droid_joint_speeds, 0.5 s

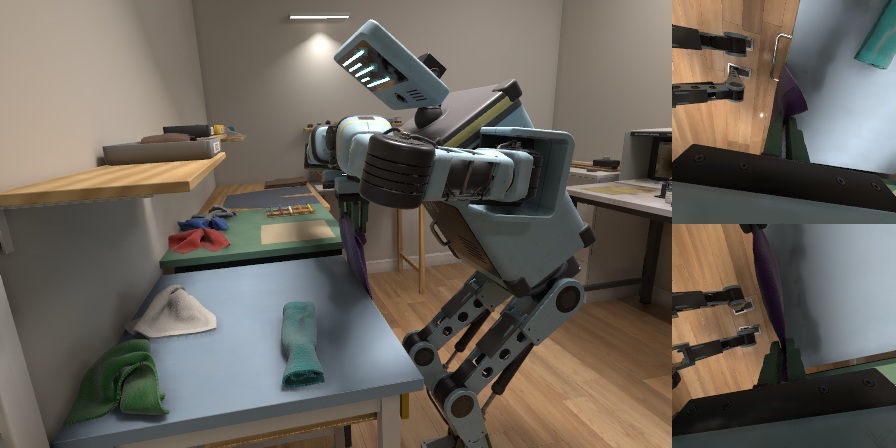R joints 122 35 -73 134 -83 90 9, 352 -75 917, 3 22 -97, 100 0 3, 9. L joints 131 32 -81 132 101 -89 10, 351 76 917, 3 -11 -99, 100 0 3, 7. Torso joints 311. Base. Camera 566 949 1162, -17 -95 -25, -98 19 -5

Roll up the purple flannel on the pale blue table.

[-0.07, 0.01, -0.08, -0.15, -0.28, -0.03, -0.21, 0.94, -0.07, 0.02, -0.08, -0.15, -0.28, 0.02, -0.20, 0.93, 0.000, 0.000, 0.000, 0.000]
